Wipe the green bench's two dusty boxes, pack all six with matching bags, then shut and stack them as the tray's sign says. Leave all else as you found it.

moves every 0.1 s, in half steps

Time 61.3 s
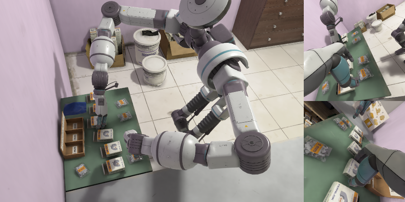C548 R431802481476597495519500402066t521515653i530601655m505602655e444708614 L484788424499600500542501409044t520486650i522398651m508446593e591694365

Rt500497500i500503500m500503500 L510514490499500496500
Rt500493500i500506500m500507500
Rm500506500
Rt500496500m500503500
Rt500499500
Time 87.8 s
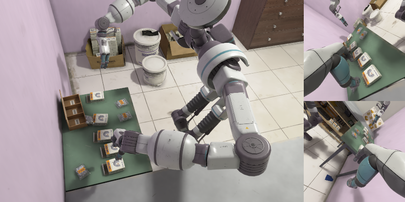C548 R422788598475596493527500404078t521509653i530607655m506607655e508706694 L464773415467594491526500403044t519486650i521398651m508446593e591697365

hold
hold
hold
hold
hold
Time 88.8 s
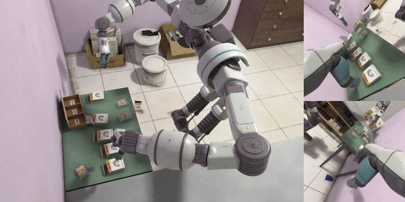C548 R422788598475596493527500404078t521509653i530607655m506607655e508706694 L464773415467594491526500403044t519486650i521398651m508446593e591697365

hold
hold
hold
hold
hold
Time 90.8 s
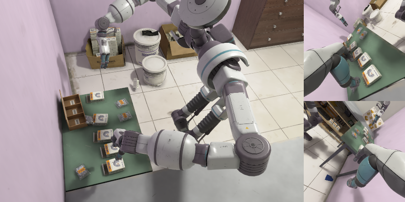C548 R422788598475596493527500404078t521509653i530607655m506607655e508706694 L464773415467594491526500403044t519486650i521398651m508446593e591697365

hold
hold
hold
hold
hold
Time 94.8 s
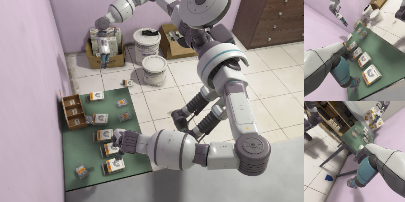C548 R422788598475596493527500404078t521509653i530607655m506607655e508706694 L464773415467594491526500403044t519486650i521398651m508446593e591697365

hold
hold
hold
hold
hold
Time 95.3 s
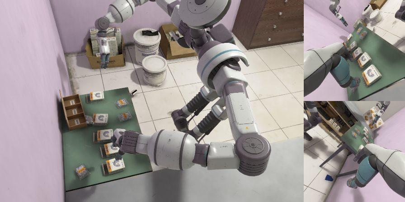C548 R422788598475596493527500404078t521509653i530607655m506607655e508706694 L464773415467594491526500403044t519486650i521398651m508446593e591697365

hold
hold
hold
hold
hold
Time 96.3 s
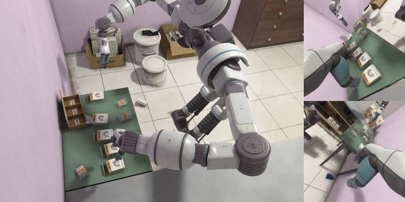C548 R422788599473596497520503402078t521509653i530607655m506607655e509706694 L464773415467594491526500403044t519486650i521398651m508446593e591697365

R513500514516546511500
R514500518519554513500
R514500518519560515500
R511502516519560515500 L498500500
R511502516519560515500
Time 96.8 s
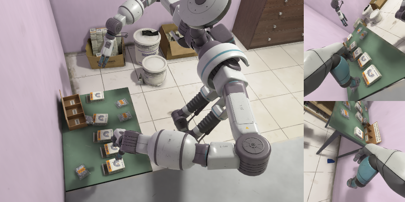C548 R425788604469591526471517406078t521509653i530607655m506607655e519709698 L464773415467594491526500403044t519486650i521398651m508446593e591697365

R509502517521560514500
R510500521521560514500 L500500500
R510500522521558514500
R511500528521560514500
R512502532523560514500
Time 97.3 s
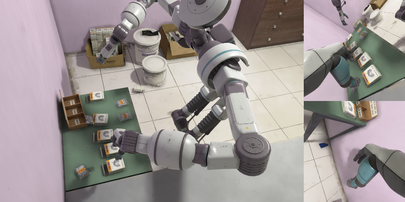C548 R428788611481582554426525437078t521509653i530607655m506607655e513708696 L464773415467594491526500403044t519486650i521398651m508446593e590697365

R513502538523560512500e438486473
R516504544522560510500e437484469
R521502555522560510500
R527502566524558508500
R530500572521548504500
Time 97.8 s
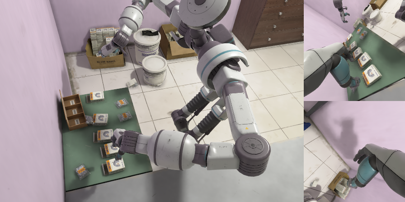C548 R434788625506570571404524485078t521509653i530607655m506607655e502706690 L464773415467594491526500403044t519486650i521398651m508446593e590697365

R529502566516536501500
R519502545510520498500
R508500519
hold
hold
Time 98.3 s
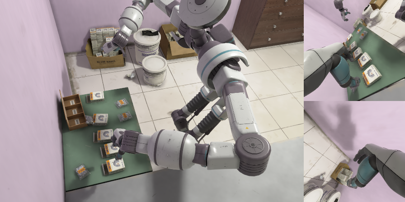C548 R437788633515566573403524498078t521509653i530607655m506607655e503706691 L464773415467594491526500403044t519486650i521398651m508446593e591697365

hold
hold
hold
hold
hold
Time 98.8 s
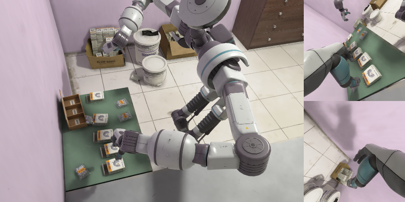C548 R437788633516566573403525498078t521509653i530607655m506607655e503706691 L464773415467594491526500403044t519486650i521398651m508446593e591697365

hold
hold
hold
hold
hold
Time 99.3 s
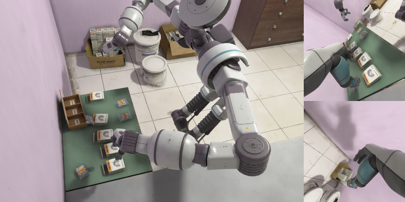C548 R437788633516566573403525498078t521509653i530607655m506607655e503706691 L464773415467594491526500403044t519486650i521398651m508446593e591697365

hold
hold
hold
hold
hold
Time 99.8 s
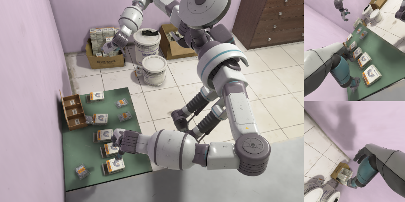C548 R437788633516566573403525498078t521509653i530607655m506607655e503706691 L464773415467594491526500403044t519486650i521398651m508446593e591697365

hold
hold
hold
hold
hold
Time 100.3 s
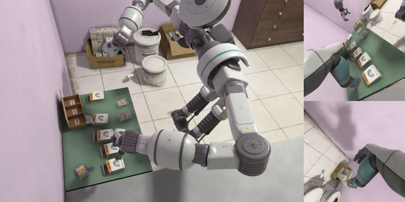C548 R437788633516566573403525498078t521509653i530607655m506607655e503706691 L464773415467594491526500403044t519486650i521398651m508446593e591697365

hold
hold
hold
hold
hold
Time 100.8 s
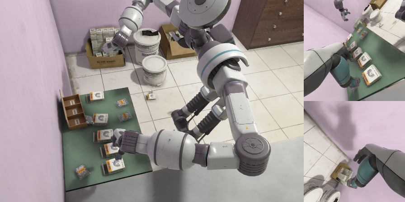C548 R437788633516566573403525498078t521509653i530607655m506607655e503706691 L464773415467594491526500403044t519486650i521398651m508446593e591697365

hold
hold
hold
hold
hold
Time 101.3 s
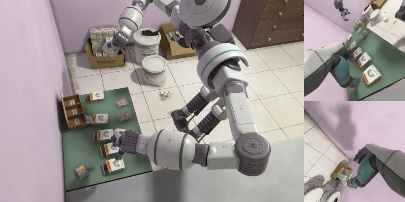C548 R437788633516566573403525498078t521509653i530607655m506607655e503706691 L464773415467594491526500403044t519486650i521398651m508446593e591697365

hold
hold
hold
hold
hold
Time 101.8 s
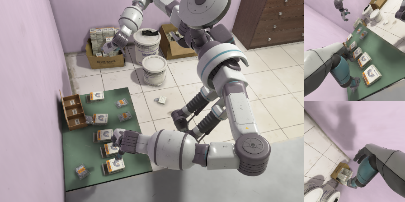C548 R437788633516566573403525498078t521509653i530607655m506607655e503706691 L464773415467594491526500403044t519486650i521398651m508446593e591697365

hold
hold
hold
hold
hold
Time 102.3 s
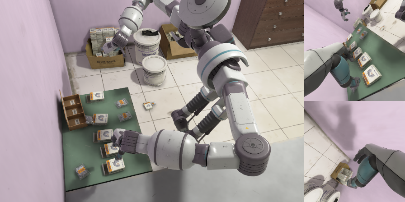C548 R437788633516566573403525498078t521509653i530607655m506607655e503706691 L464773415467594491526500403044t519486650i521398651m508446593e591697365

hold
hold
hold
hold
hold
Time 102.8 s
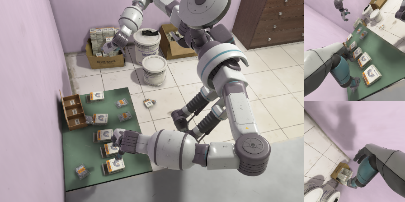C548 R437788633516566573403525498078t521509653i530607655m506607655e503706691 L464773415467594491526500403044t519486650i521398651m508446593e591697365

hold
hold
hold
hold
hold
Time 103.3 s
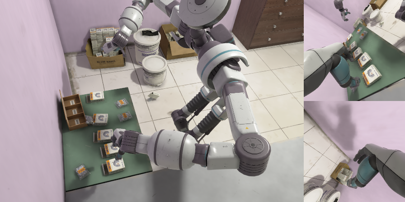C548 R437788633516566573403525498078t521509653i530607655m506607655e503706691 L464773415467594491526500403044t519486650i521398651m508446593e591697365

hold
hold
hold
hold
hold
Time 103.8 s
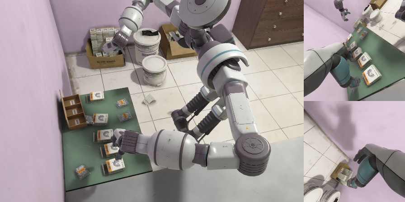C548 R437788633516566573403525498078t521509653i530607655m506607655e503706691 L464773415467594491526500403044t519486650i521398651m508446593e591697365

hold
hold
hold
hold
hold
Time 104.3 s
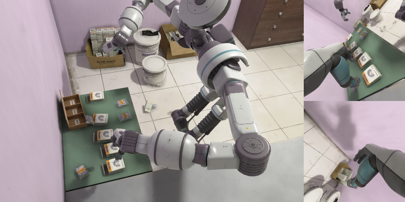C548 R437788633516566573403525498078t521509653i530607655m506607655e503706691 L464773415467594491526500403044t519486650i521398651m508446593e591697365

hold
hold
hold
hold
hold
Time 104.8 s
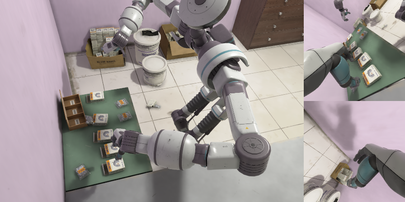C548 R437788633516566573403525498078t521509653i530607655m506607655e503706691 L464773415467594491526500403044t519486650i521398651m508446593e591697365

hold
hold
hold
hold
hold
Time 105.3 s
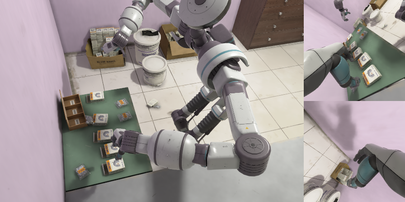C548 R437788633516566573403525498078t521509653i530607655m506607655e503706691 L464773415467594491526500403044t519486650i521398651m508446593e591697365

hold
hold
hold
hold
hold
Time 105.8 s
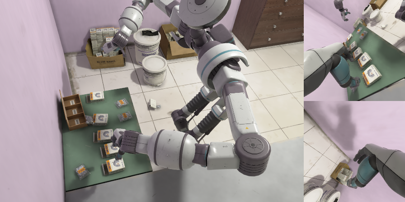C548 R437788633516566573403525498078t521509653i530607655m506607655e503706691 L464773415467594491526500403044t519486650i521398651m508446593e591697365

hold
hold
hold
hold
hold
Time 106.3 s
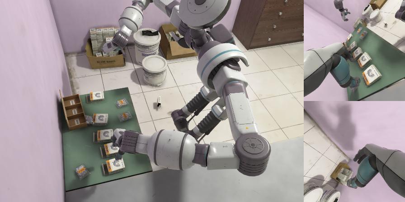C548 R437788633516566573403525498078t521509653i530607655m506607655e503706691 L464773415467594491526500403044t519486650i521398651m508446593e591697365

hold
hold
hold
hold
hold
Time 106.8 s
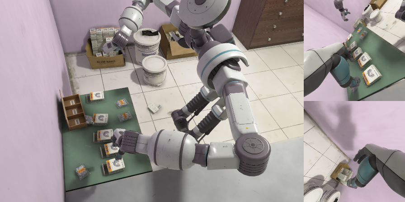C548 R437788633516566573403525498078t521509653i530607655m506607655e503706691 L464773415467594491526500403044t519486650i521398651m508446593e591697365

hold
hold
hold
hold
hold
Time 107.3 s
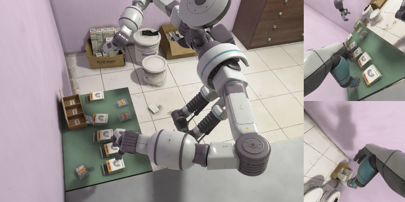C548 R437788633516566573403525498078t521509653i530607655m506607655e503706691 L464773415467594491526500403044t519486650i521398651m508446593e591697365

hold
hold
hold
hold
hold
